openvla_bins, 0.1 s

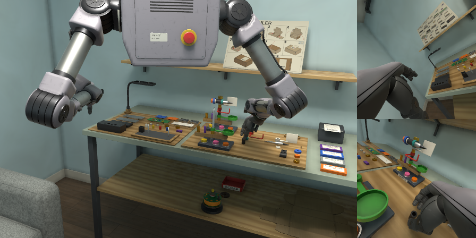R 330 83 1544, -31 90 31, 6 -30 95, 31, tips 15 24 124, 23 70 126, 5 70 126, -11 40 66, -27 38 60. L -385 -75 1355, -8 67 74, 9 74 -67, 96, tips 15 12 123, 26 -105 124, 5 -106 125, -16 -106 122, -40 -102 103. Base. Camera 1377, 2 -95 -30

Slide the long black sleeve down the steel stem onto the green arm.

128 132 129 128 128 128 82 128 128 128 128 128 128 128 128 128 128 128 128 128 128 128 128 128 128 128 128 128 255 128 128 128 128 128 128 128 128 128 128 128 128 128 128 128 128 128 128
